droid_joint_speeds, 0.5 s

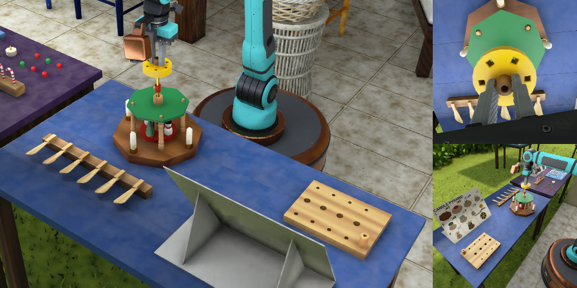R joints 0 4 83 0 92 -6, 701 0 290, 0 0 -100, -11 99 0, 19. Camera 1942 958 1230, -67 -40 -62, -54 84 5

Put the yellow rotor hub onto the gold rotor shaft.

[0.00, 0.00, 0.01, 0.00, -0.01, 0.00, 1.00]
